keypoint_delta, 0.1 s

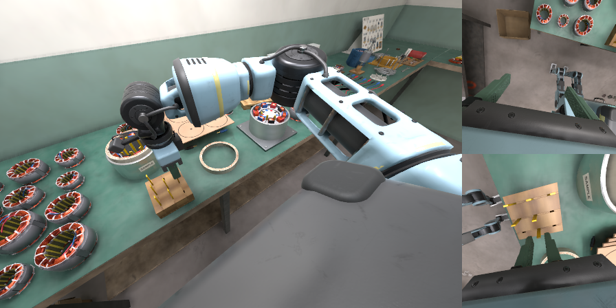R -165 364 262, 0 100 0, -56 0 83, 23. L -438 32 -211, 0 100 0, 81 0 59, 110. Base. Head -36 48. Camera 466, 0 74 67, 100 0 0

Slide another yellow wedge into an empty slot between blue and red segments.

R500507500500499500500499500 L500500500 B500500500
